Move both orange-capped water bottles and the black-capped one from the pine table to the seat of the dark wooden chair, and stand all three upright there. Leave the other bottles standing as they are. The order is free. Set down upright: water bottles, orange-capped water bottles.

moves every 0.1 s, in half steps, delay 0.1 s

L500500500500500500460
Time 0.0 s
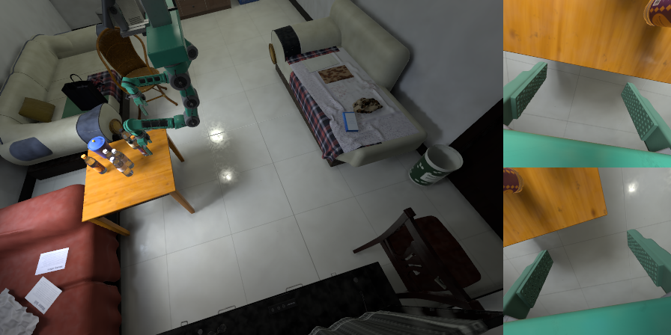C559 R261797571500600500473500596104e336754625 L281814487500600500473500596104e369771515

L491490503499502504460
L478474510499502510460
L458456520499506516500
L440448529497508522460
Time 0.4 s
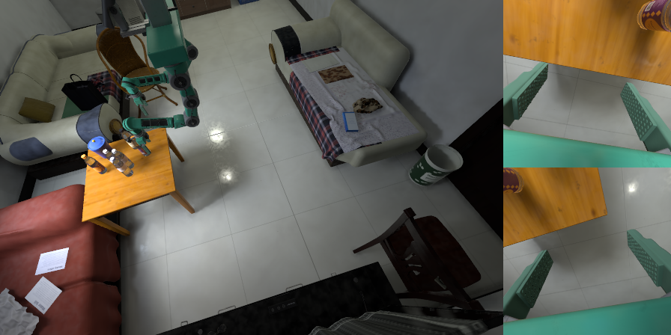C559 R261797571500600500473500596104e336754625 L279811488497600500474500597102e368771515

L423448539496512526463
L415456549495514528500
L411464558495514528500
L411474564495516528500
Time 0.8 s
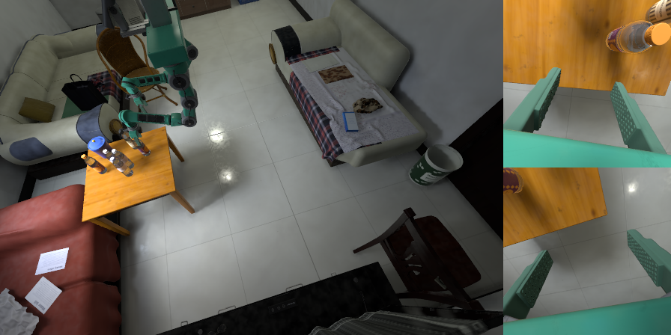C559 R261797571500600500473500596104e336754625 L265802495480598498482499598068e365770515

L417486564496516526500
L428496563497514522500
L443504555498512514500
L459508544498510506500
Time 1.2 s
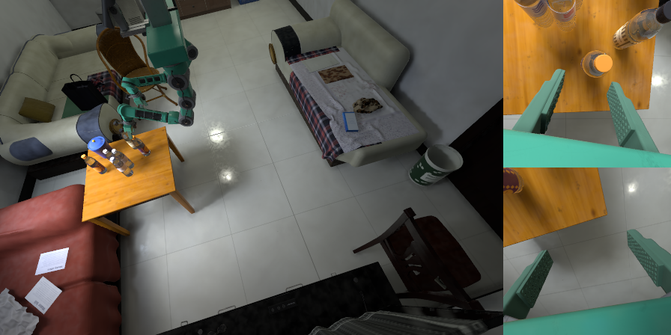C559 R261797571500600500473500596104e336754625 L246798509462593498493500600057e360770517

L475508526499506502500
L491504510
hold
L502502501
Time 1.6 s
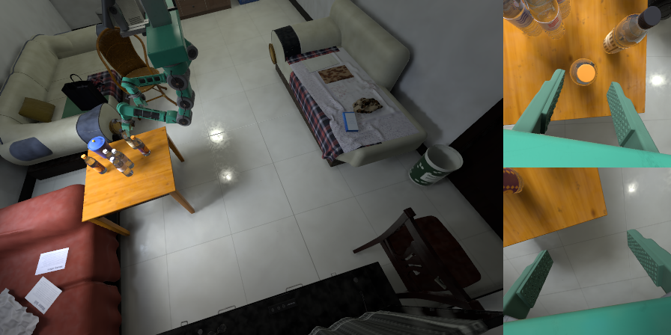C559 R261797571500600500473500596104e336754625 L242799514461592499497500600057e357769517

hold
L500504500
L500516500
L499534502
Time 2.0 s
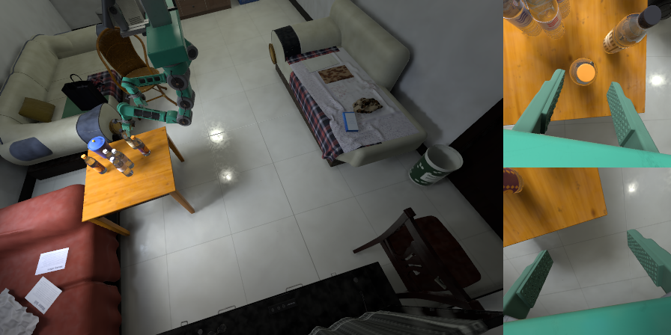C559 R261797571500600500473500596104e336754625 L242800514461592499497500600057e357769517

L493552502
L487560502
L481556500
L481544500502500501460
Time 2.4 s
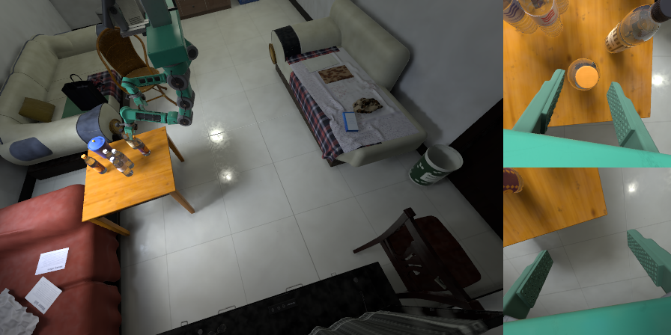C559 R261797571500600500473500596104e336754625 L241809514461592499497500600057e358770517

L487530500502500501460
L494516500500500500460
L498508499
L498502499500500500460
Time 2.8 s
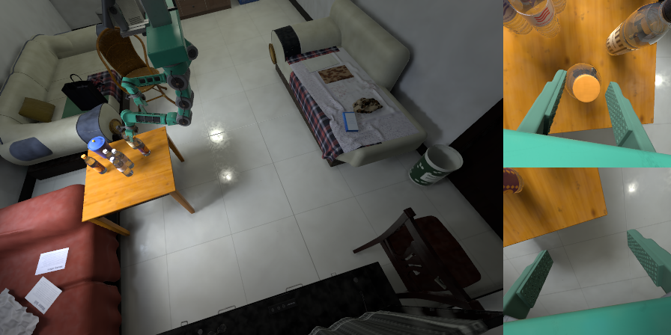C559 R261797571500600500473500596104e336754625 L238816514461592499497500600049e356769517

L500500500500500500460
L500498500500500500464
L500500500
hold
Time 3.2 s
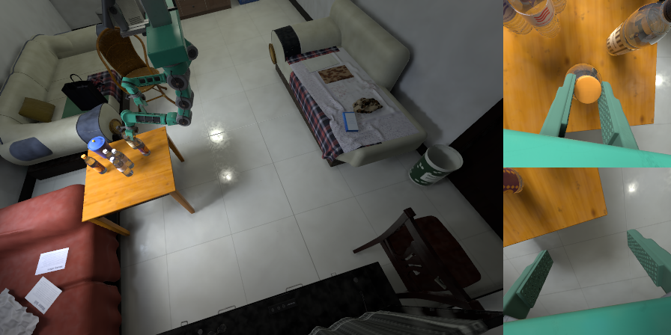C559 R261797571500600500473500596104e336754625 L238816514461592499497500600030e356769517

hold
hold
R490500493499498504500 L500484500
R476500484498494506500 L501468498
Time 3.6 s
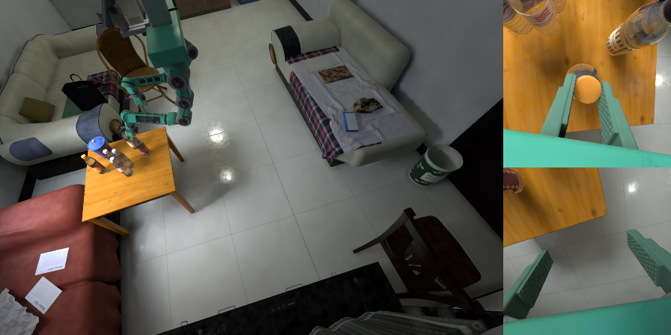C559 R261797571500600500473500596104e336754625 L238816514461592499497499600030e356769517

R455498469494490511500 L503440490
R435496459493486515500 L508422473499496502500
R420496448490482520500 L525420447499490502500
R414498441489480522500 L543432423499484502500
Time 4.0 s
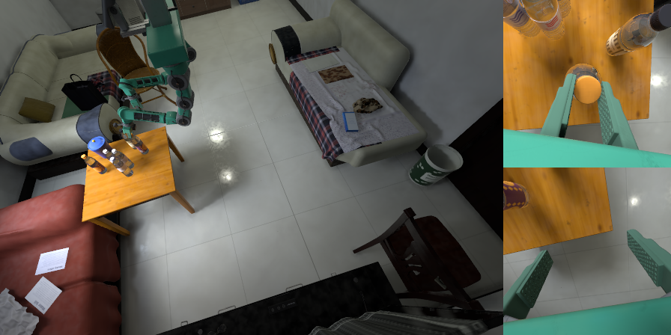C559 R251797565492600496466501594104e332755622 L240805511461592499495500600030e356769517

R409496438488478524500 L558450409500480500500
R407496437488478524500 L564462403498476499500
R405494436488480526500 L570476405498476499500
R407494437488480524500 L573482408500476500500
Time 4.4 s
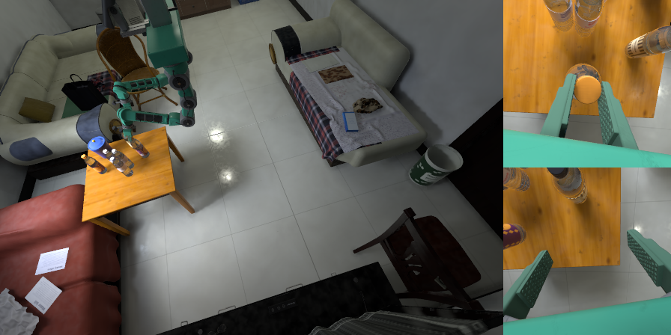C559 R232797552478597486452502588104e323755615 L252795493462592493481500598030e362770515

R416494442491484520500 L576490417500476500500
R424496449493488515500 L572492426498478499500
R439498460 L557494445498482499500
R456498474499498504500 L542496461500488500500
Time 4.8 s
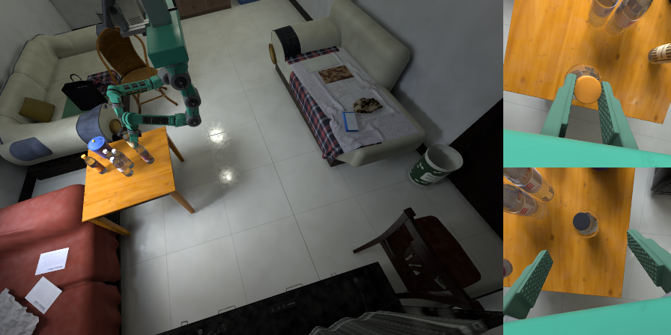C559 R216796540469593478443500582104e313752609 L267794477464592487466500594030e371771516

R475498486 L523496480
hold
hold
hold
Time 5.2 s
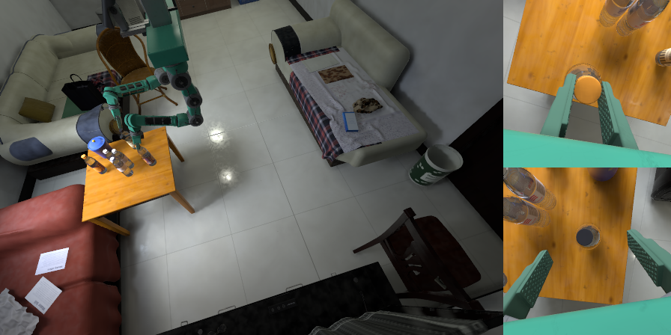C559 R212796538468592478443500582104e309749606 L271794474464592486463500593030e374771517

hold
L501496498
R499502497500500500460
R497518495500500500460
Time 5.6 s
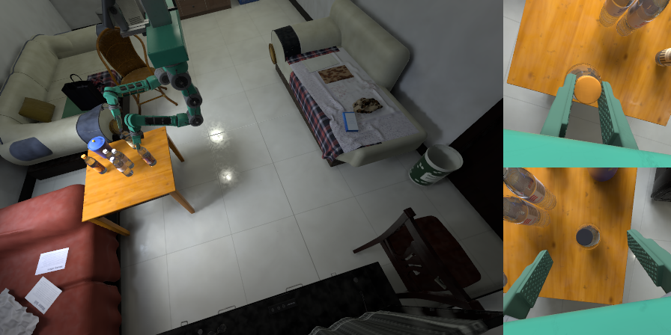C559 R212796538468592478443500582104e309749606 L271794474464592486463500593030e374771517

R497538491500498500460
R493562487
R488570484497498501461
R485568483
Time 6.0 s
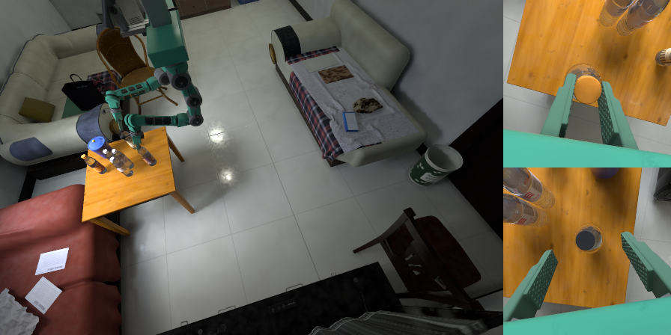C559 R211805536469592478442500581084e308750605 L271794474464592485462500593030e374771517

R481556486499500502460
R485536489499500502460
R492522493500500500460
R497510497500500500460
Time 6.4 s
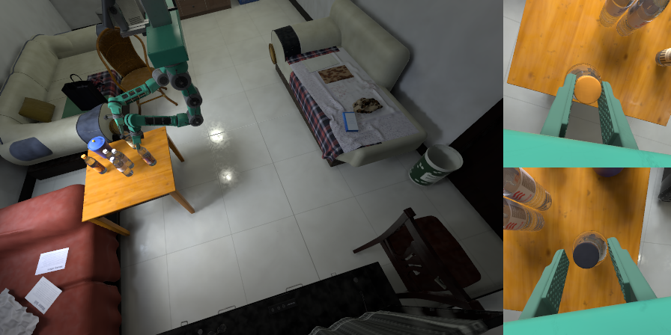C559 R208814533468592477442500581048e305749603 L271794474464592485463500593030e374771517

R498504499500500500460
R498498499500500500466
hold
hold
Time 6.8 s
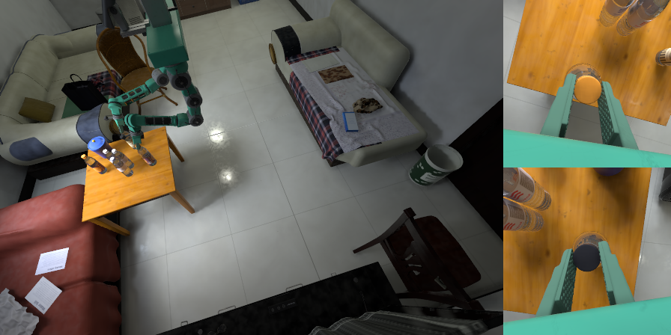C559 R208816533468592477442500581030e304749602 L271794474464592486463500593030e374771517

hold
hold
R498496499
hold
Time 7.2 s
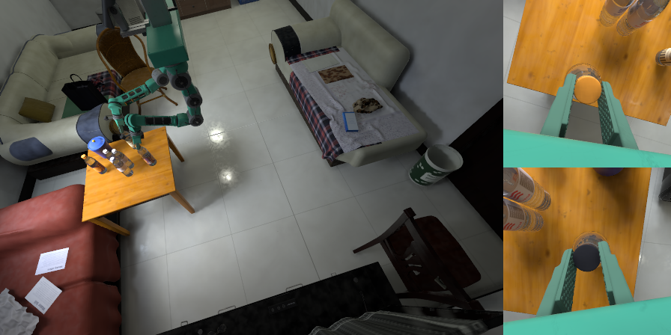C559 R208816533468592477442500581029e304749602 L271794474464592486463500593030e374771517

hold
R498484499
R498468499
R498444499
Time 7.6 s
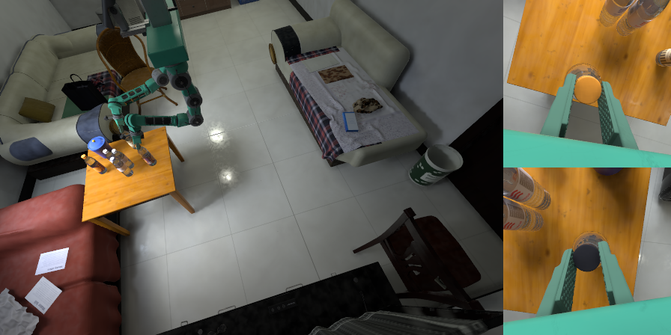C559 R208815534469592478442500581029e304749602 L271794474464592486463500593030e374771517

R498426506 L498496499499498502500
R504416522499504502500 L498496499
R508418542499506502500e520498523 Le502502501
R513438559500508500500
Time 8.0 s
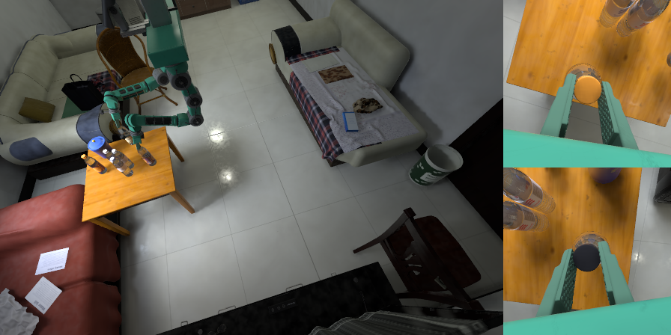C559 R209800536468592478443500582029e306749604 L271794474464592485462500592030e375771517

R514458567500508500500
R514480561500508500500
R513490546500506500500
R507496523
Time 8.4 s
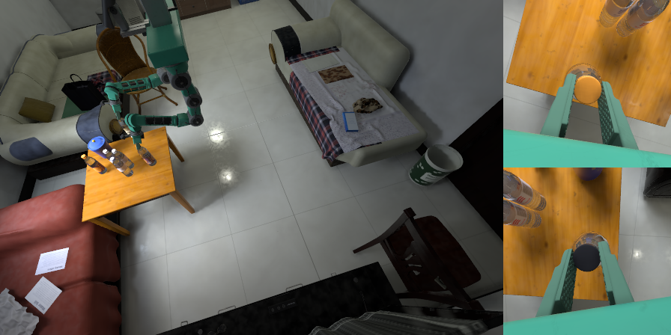C559 R212793549467592479448500585029e311751610 L271794474464592485462500592030e375771517

hold
hold
hold
hold
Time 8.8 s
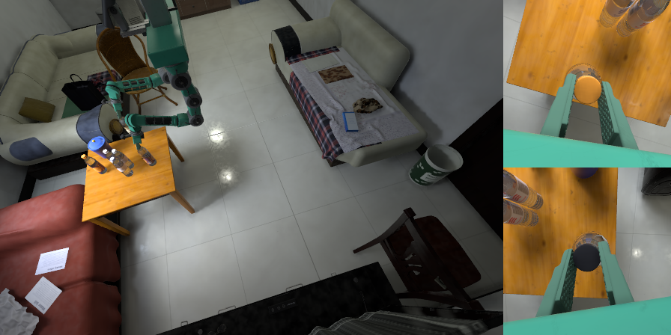C559 R212793551467592480448500585029e313752612 L271794474464592485462500592030e375771517

hold
hold
R496498499
hold
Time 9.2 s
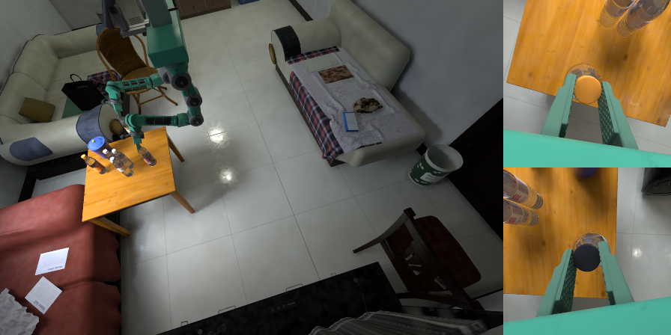C559 R212793551467592480448500585029e313752612 L271794474464592485462500592030e375771517

R498498499
hold
hold
B500501501
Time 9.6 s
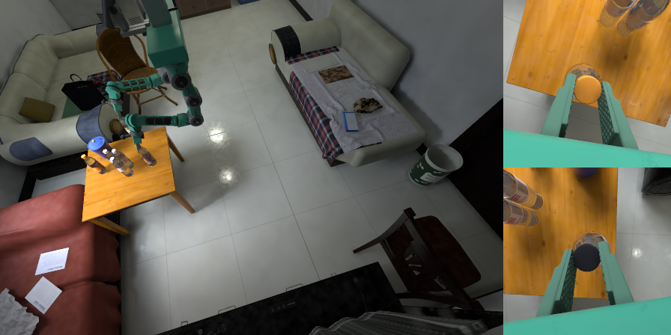C559 R212794551467592480448500585029e313752612 L271794474464592485462500592030e375771517

B499504503
B499508507
B498513511
B497518515
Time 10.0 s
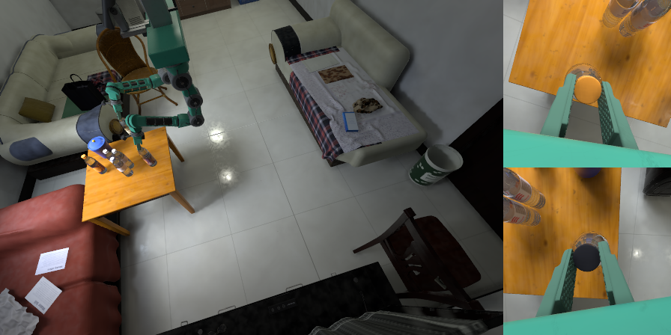C559 R213794548467592480447500585029e313752610 L272794472464592485461500592030e376771516

B496523518
B495527522
B494530526
B494534529
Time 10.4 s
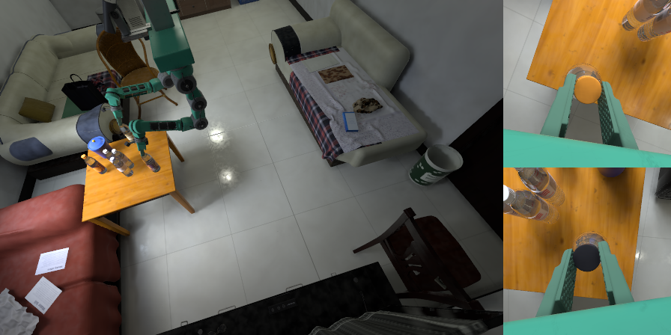C559 R220794529468592477442500582029e315752599 L284794457465592483455500589030e383771508

B493539532
B492543536
B491546539
B490549542
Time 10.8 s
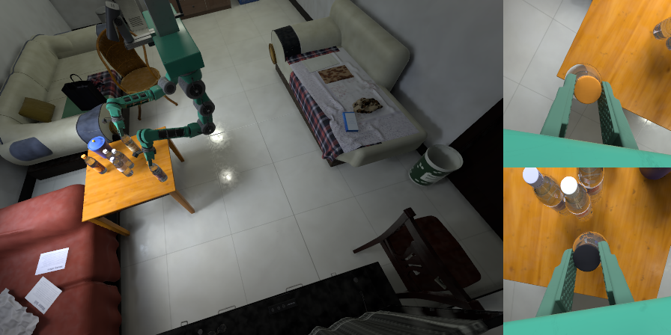C559 R230794504470592475435500576029e321752580 L300794438466592480448500585030e396771496

B489553544
B489556546
B488559549
B487561552
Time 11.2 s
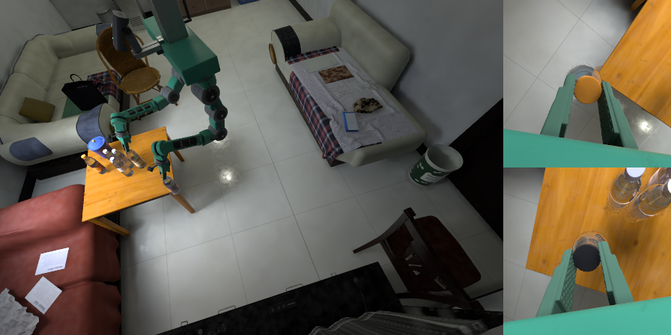C559 R255794463474592471425500566029e331752555 L334794408470592475436500577030e417771481

B487564554
B486567556
B486568558
B485570560
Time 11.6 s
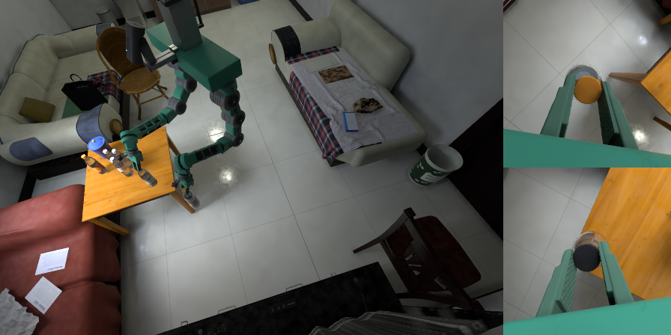C559 R288794423479592467415500553029e348752526 L375794380474592470424500565030e444771467

B485571560
B484573560
B484574562
B484575563
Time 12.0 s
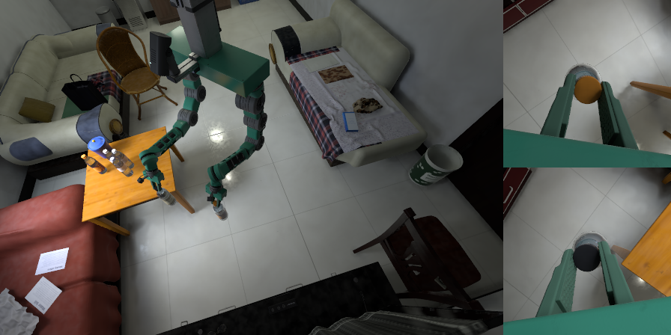C559 R331794385485592464407500537029e372752497 L425794359480592466414500551030e477771456

B483576564
B483575563
B483576564
B484576564
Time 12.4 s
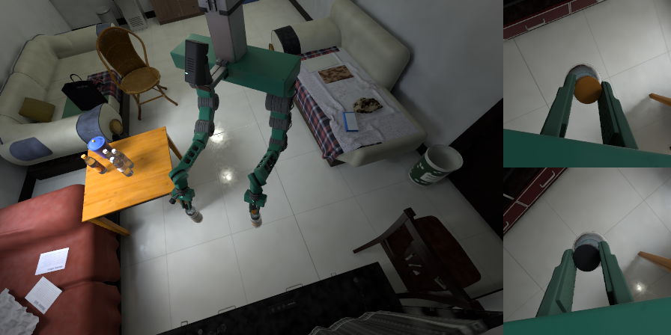C559 R384794354492592462402500519029e402752472 L480794346486592463406500534030e514771452

B484575564
B484574563
B484573561
B485571559
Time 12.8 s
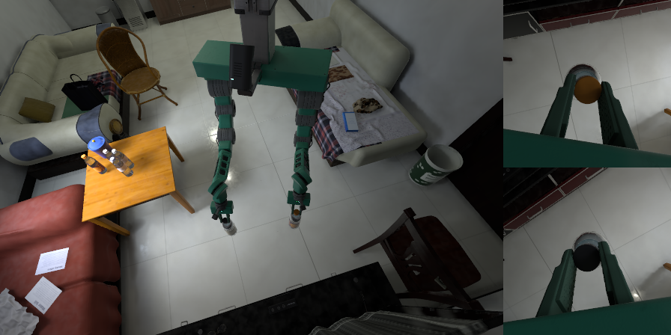C559 R434794335499592461400500503029e437752453 L530794343493592461402500518030e550771454

B485570559
B485568558
B486566556
B487564553
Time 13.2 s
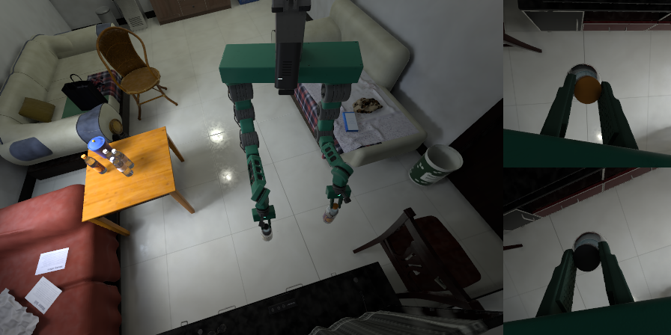C559 R496794325507592461401500483029e472752442 L589794351500592460400500498030e583771462

B488560550
B488558549
B489555546
B490552544
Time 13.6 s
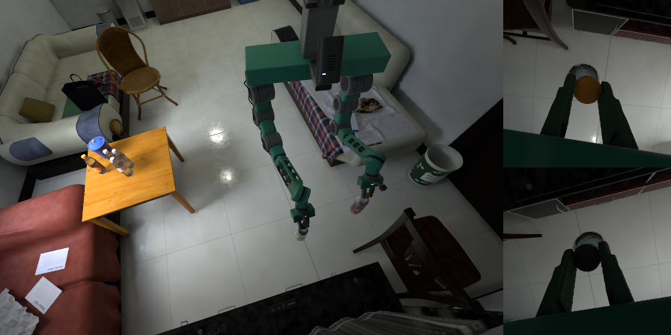C559 R545794325512592463405500469029e504752437 L632794365506592461401500483030e611771474

B491548541
B491545538
B492542534
B493538532
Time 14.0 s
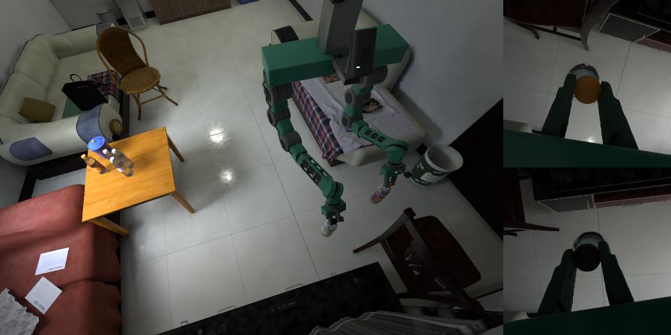C559 R582794330517592465409500458029e530752437 L665794380511592462404500472030e631771487

B494534529
B495529525
B495525521
B496520517
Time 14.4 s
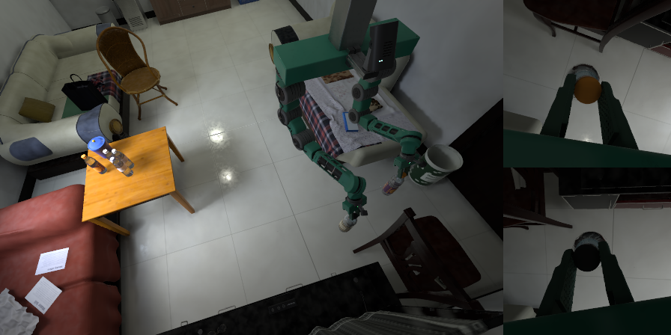C559 R608794336519592466413500450029e548752438 L686794393514592463407500464030e645771497

B497517514
B498512510
B499508506
hold
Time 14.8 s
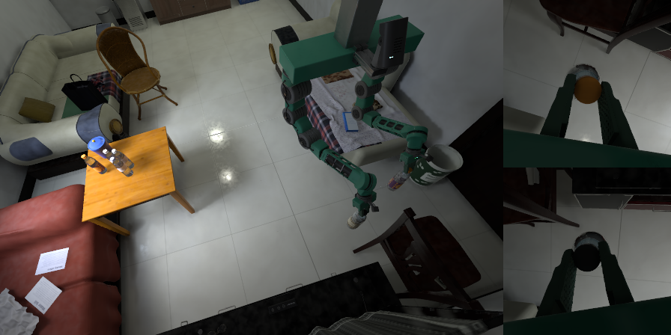C559 R620794340521592467415500447029e557752440 L696794400515592464408500461030e651771502

hold
hold
hold
hold
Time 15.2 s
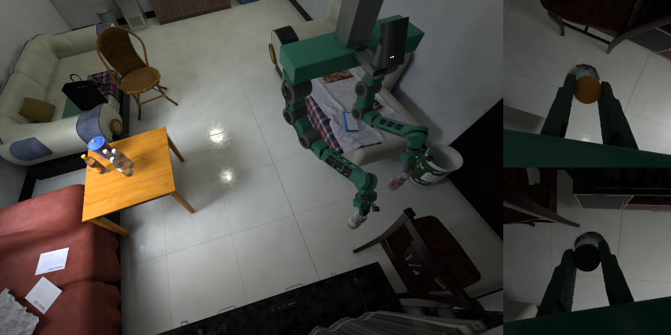C559 R620794340521592467415500447029e557752440 L696794400515592464408500461030e652771503

L509496478
L517498453
L527498422
L531498407498502499500
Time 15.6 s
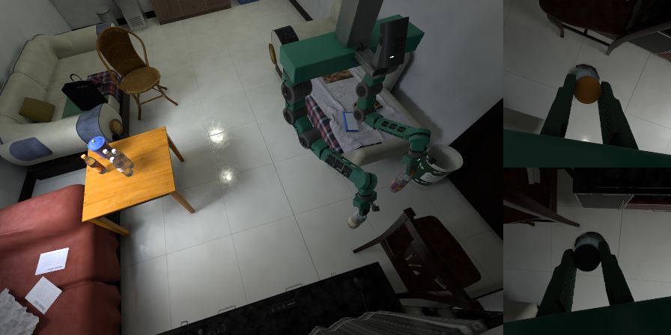C559 R620794340521592467415500447029e557752440 L697794396515592464408500461030e653771499

L534496398
L536498394500502500500
L537498390
L537496390
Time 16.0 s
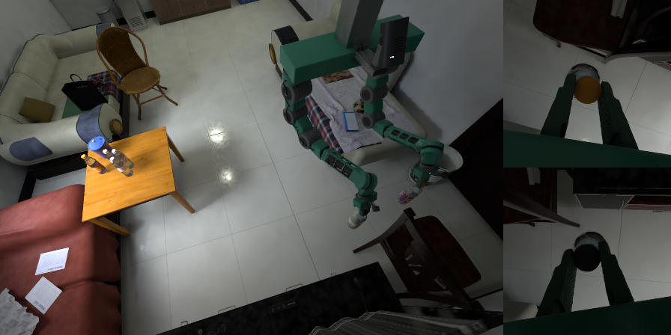C559 R620794340521592467415500447029e557752440 L705795373514592464408500462030e660767481

L535496389498502499500
L533498389
L530498390498502499500
L530498390
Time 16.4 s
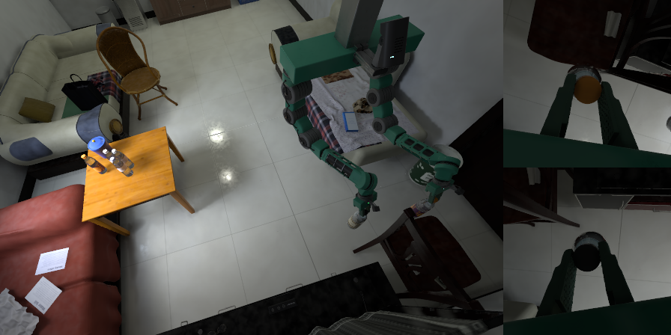C559 R620794340521592467415500447029e557752440 L712796351514592464407500463030e668757462

L530496398498502499500
L525494414
L519494435
L512496456
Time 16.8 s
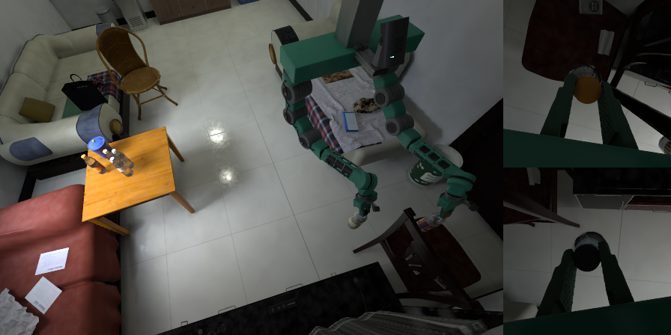C559 R620794340521592467415500447029e557752440 L718796332514592464407500464030e674741445

L508496475
L503496490
hold
hold
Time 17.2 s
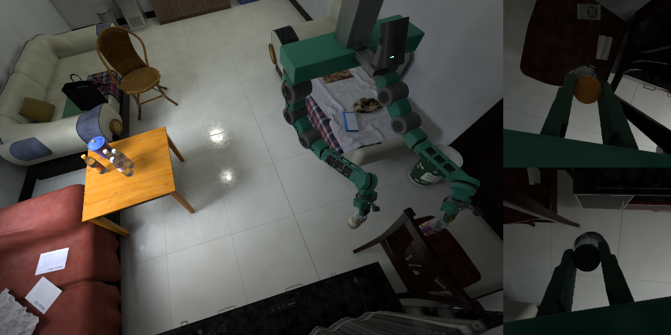C559 R620794340521592467415500447029e558752440 L719797328514592464407500464030e676732439

hold
hold
L503494497
L504494495
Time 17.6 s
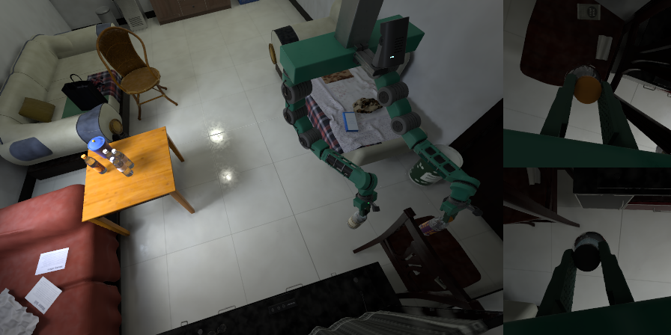C559 R620794340521592467415500447029e558752440 L719796328514592464407500464030e676732439

L506492495
hold
hold
hold
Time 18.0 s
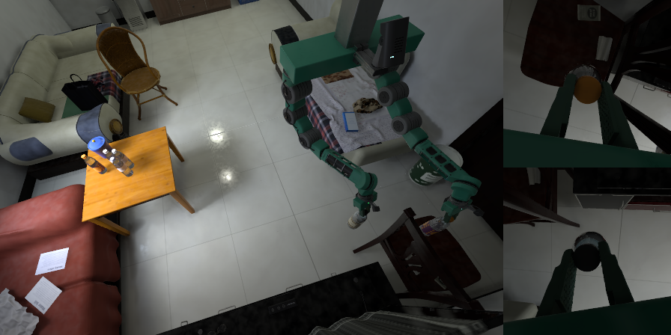C559 R620794340521592467415500447029e558752440 L719796328514592463407500464030e676731439

hold
hold
R501498498 L501498496
R501506498e500510500 L501506496e501510498
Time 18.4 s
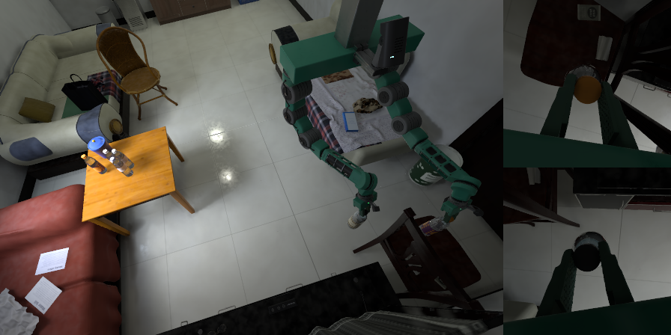C559 R620794340521592467415500447029e558752440 L719796328514592464407500464030e676731439

R501520498e500524500 L501520498e500524500
R501534498e500536500 L500534500e500538500
R500542500e500542500 L500544500e500540500
R501546498e499542502 L501546498e501540498
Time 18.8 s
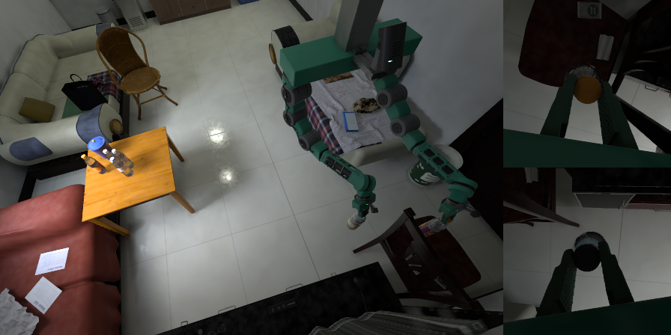C559 R620800340521592467415500447029e557756440 L719802328514592464407500464030e676735439

R503542499e500540500 L501542496e501538498
R501534498e500538500 L501532496e500540500
R501532498e500538500 L501530496e500542500
R501534498e500540500 L501534498e500542500
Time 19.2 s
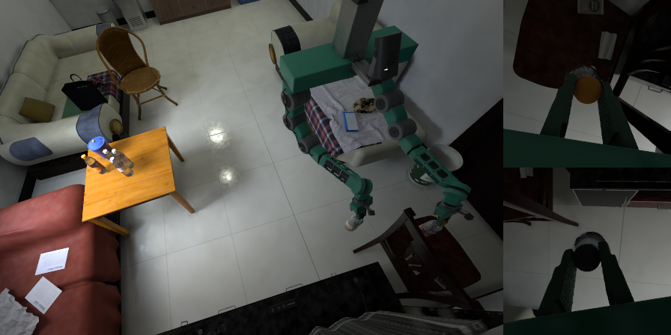C559 R620809340521592467415500447029e557764440 L719811328514592464407500464030e676743439

R501536498e500540500 L501536498e500542500
R501534496e500538500 L503534499e500540500
R501532496e500536500 L503532497e500538500
R501534498e500538500 L503532497e501540498
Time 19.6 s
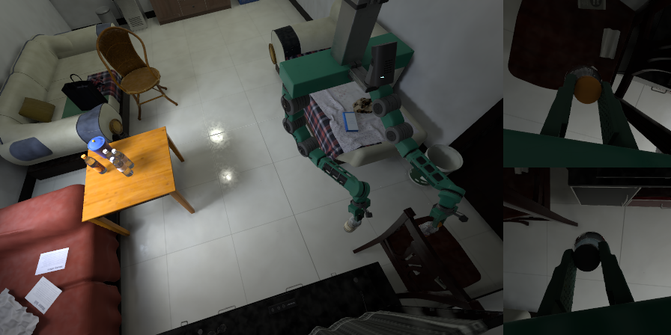C559 R620817340521592467415500447029e557772440 L719819328514592464407500464030e676751439

R503534499e500540500 L501536496e500542500
R501536498e500542500 L501538498e500544500
R501538498e500544500 L501538498e500544500
R501536498e500542500 L501536498e500542500
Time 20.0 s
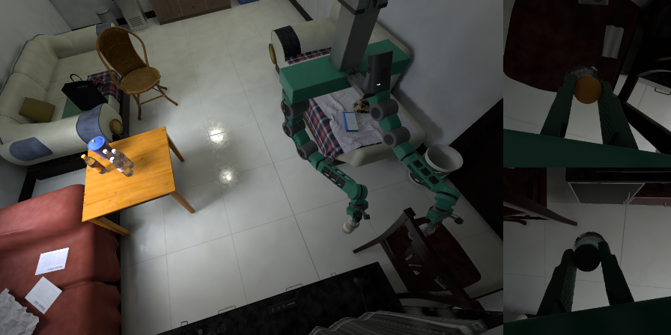C559 R620824340521592467415500447029e557780440 L719826328514592464407500464030e676759439

R501534498e500538500 L501534496e500540500
R501536498e500538500 L501534496e500540500
R501536498e500540500 L501534496e500542500
R501526498e501538498 L501526498e500544500
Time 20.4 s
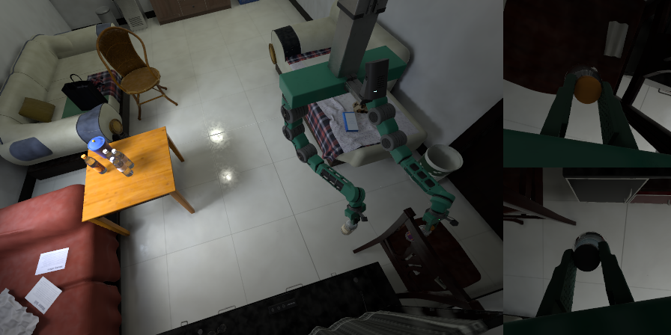C559 R620834340521592467415500447029e557789440 L719836328514592464407500464030e676767439

R503514497e501530498 L501514498e500536500
Le500520500
hold
hold
